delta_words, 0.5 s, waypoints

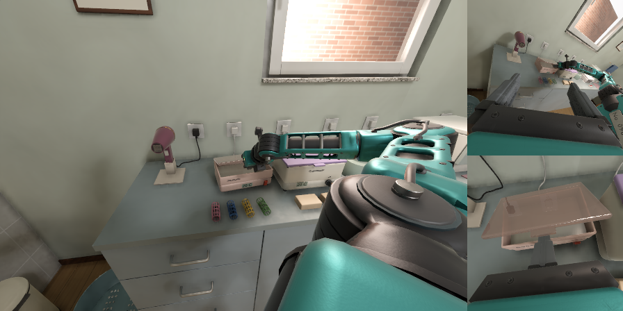R 63 345 559, -18 72 67, 96 -1 27, 0. L -327 100 37, 36 23 90, 90 -34 -28, 94. Camera 480, 0 47 88, 100 0 0

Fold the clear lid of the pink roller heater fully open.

R left 15 up 73 away 50 tipaway 3 tipleft 1 open 1 L right 0
